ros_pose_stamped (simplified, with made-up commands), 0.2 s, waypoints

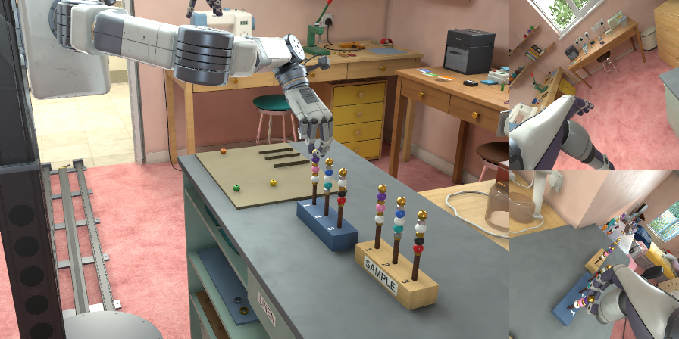R 519 -412 173, 0 0 -100, 21 -98 0, 9, tips 15 35 124, 23 59 126, 7 59 125, -10 40 59, -21 40 54. L 500 375 385, 0 0 -100, -96 -29 0, 96, tips 15 12 123, 21 -106 124, 4 -106 125, -13 -107 122, -28 -104 102. Base. Camera -22 -1452 591, 33 87 -37, 93 -36 0
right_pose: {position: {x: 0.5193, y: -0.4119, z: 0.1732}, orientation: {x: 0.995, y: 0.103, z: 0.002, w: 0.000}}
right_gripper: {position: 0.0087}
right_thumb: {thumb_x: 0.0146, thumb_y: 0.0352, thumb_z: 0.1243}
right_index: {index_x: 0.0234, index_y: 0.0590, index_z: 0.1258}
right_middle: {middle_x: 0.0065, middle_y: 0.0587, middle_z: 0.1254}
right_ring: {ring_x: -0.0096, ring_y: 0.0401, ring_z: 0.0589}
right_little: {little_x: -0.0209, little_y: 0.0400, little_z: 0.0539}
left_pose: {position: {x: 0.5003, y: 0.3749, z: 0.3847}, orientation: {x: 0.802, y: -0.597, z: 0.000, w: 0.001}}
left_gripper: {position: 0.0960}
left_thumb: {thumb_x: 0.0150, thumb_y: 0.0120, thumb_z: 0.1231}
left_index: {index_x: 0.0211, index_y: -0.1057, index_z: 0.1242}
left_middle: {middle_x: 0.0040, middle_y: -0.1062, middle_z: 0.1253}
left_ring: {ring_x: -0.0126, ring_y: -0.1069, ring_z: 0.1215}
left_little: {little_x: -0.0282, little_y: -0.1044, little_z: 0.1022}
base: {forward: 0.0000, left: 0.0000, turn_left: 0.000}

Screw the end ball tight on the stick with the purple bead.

right_pose: {position: {x: 0.5198, y: -0.4120, z: 0.1727}, orientation: {x: 1.000, y: 0.012, z: 0.002, w: 0.000}}
right_gripper: {position: 0.0000}
right_thumb: {thumb_x: 0.0161, thumb_y: 0.0422, thumb_z: 0.1224}
right_index: {index_x: 0.0227, index_y: 0.0559, index_z: 0.1248}
right_middle: {middle_x: 0.0059, middle_y: 0.0542, middle_z: 0.1237}
right_ring: {ring_x: -0.0096, ring_y: 0.0411, ring_z: 0.0573}
right_little: {little_x: -0.0206, little_y: 0.0405, little_z: 0.0529}
left_pose: {position: {x: 0.5001, y: 0.3748, z: 0.3849}, orientation: {x: 0.801, y: -0.598, z: 0.001, w: 0.001}}
base: {forward: 0.0003, left: 0.0002, turn_left: -0.001}
